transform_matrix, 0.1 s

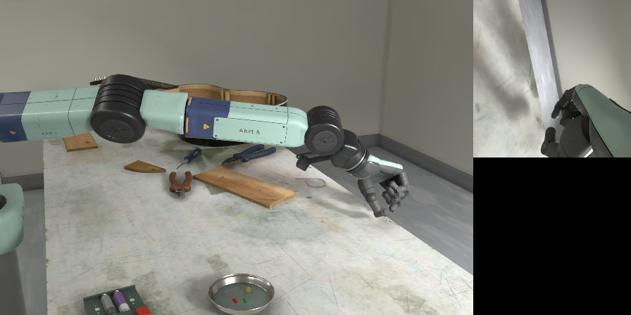R 388 822 16, 48 24 -84, -45 90 0, 6, tips 17 32 106, 18 62 108, 6 44 75, -10 40 66, -21 39 59. Camera 1204 205 473, -89 31 -32, 33 94 -1
matrix: -0.753 -0.445 0.485 0.388 -0.377 0.896 0.237 0.822 -0.539 -0.004 -0.842 0.016; gripper: 0.006; thumb: 0.017 0.032 0.106; index: 0.018 0.062 0.108; middle: 0.006 0.044 0.075; ring: -0.010 0.040 0.066; little: -0.021 0.039 0.059

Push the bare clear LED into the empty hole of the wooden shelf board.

matrix: -0.753 -0.446 0.484 0.387 -0.377 0.895 0.238 0.823 -0.539 -0.003 -0.842 0.012; thumb: 0.018 0.032 0.106; index: 0.018 0.062 0.107
